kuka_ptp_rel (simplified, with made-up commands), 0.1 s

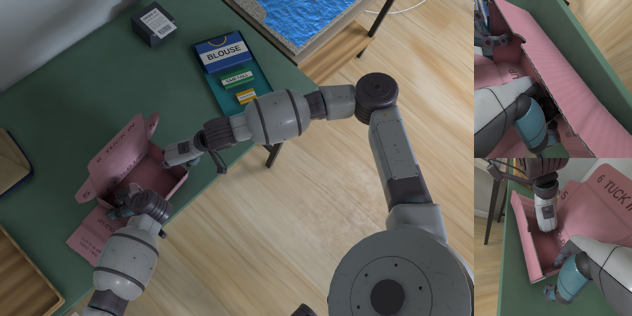R joints 106 46 -97 104 63 -45 14, 741 -93 59, 9 -11 -99, 63 78 -3, 25, tips 22 28 152, 23 94 154, 9 54 89. L joints 91 37 -86 101 27 -72 -11, 793 153 16, 46 66 -60, -48 75 46, 1, tips 23 -36 136, 29 -59 131, 9 -56 79. Torso joints 449. Base. Camera 312 320 1509, 20 -35 -91, -71 -70 11

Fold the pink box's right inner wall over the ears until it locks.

R: PTP_REL {A1 0.01, A2 -0.27, A3 0.14, A4 -1.96, A5 6.23, A6 0.82, A7 -8.28}
R: GRIP(28.0)
R: SET_thumb({thumb_x -0.8, thumb_y -9.7, thumb_z 1.5})
R: SET_index({index_x -1.5, index_y 8.4, index_z 0.7})
R: SET_middle({middle_x 0.0, middle_y 0.5, middle_z 6.6})
L: GRIP(0.0)
